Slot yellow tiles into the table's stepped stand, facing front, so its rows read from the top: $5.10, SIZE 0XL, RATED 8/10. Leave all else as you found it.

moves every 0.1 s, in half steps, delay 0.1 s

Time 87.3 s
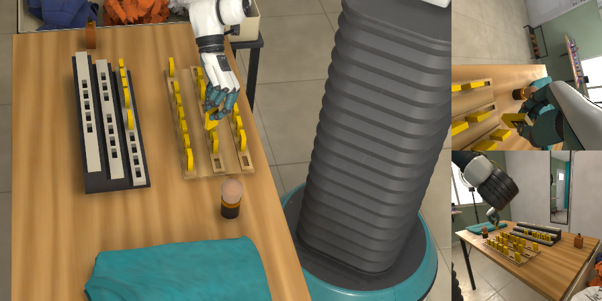C545 R508795572468590472564499423006t515536624i524558625m506557626r490543556l478542551e540744673

R426510509499598502500
R426512509499598502500
R424512509499600502500
R418512509499606502500
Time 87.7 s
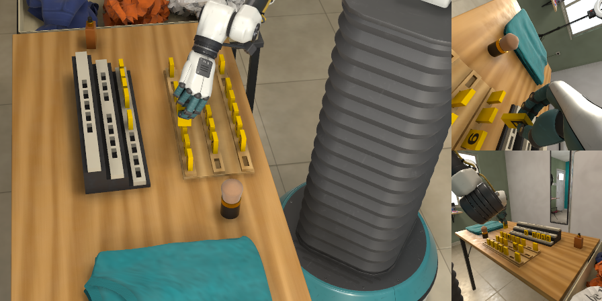C545 R493797575457590498500497400006t515536624i524558625m506557626r490543556l478542551e551753669

R410514511501612504500
R410522511501612504500
R416530509501606504500
R430540508501588504500
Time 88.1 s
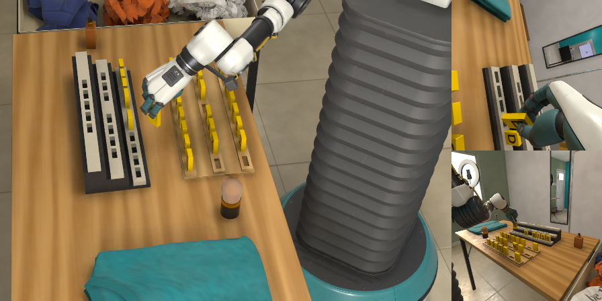C545 R477800578465590525436497423006t515536624i524558625m506557626r490543556l478542551e557761647

R442550507501572504500
R460546506501552504500
R478530504501532502500
R493514504502514501500
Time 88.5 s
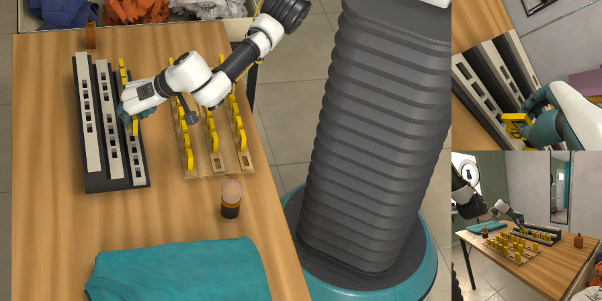C545 R464810580482590540406496466006t515536624i524558625m506557626r490543556l478542551e552758626

R501504502t501512496m500492496
hold
R502496499500500500500
hold
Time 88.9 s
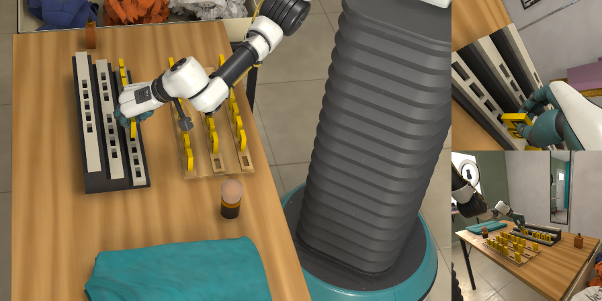C545 R463812580484590541404496472006t515536624i524558625m506557625r490543556l478542551e551757623

hold
R502498501
hold
R503496503
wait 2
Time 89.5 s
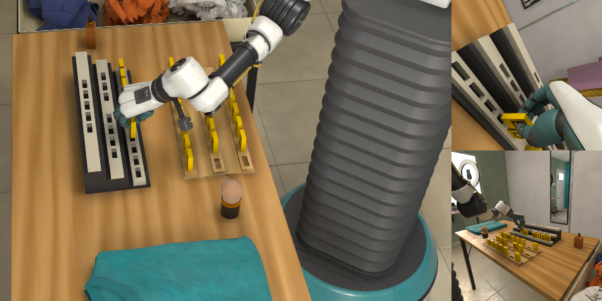C545 R463812580484590541404496472006t515536624i524558625m506557625r490543556l478542551e551757623

hold
R502498499
R500502500499502496500
R498506499498506492500
R498506499
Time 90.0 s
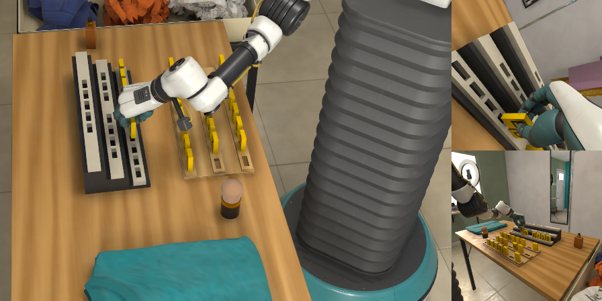C545 R463813581486590541404497473006t515536624i524558625m506557625r490543556l478542551e551756623

R499504498499502496500
R502504501
R502504501
R502506501
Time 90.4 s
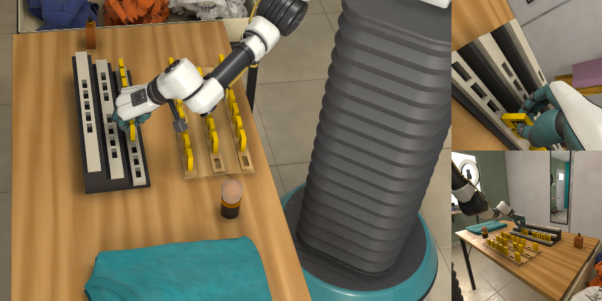C545 R462815580489591541403500475006t515536624i524558625m506557625r490543556l478542551e549755621

R502506499
R502506499
R502506499
R502504501
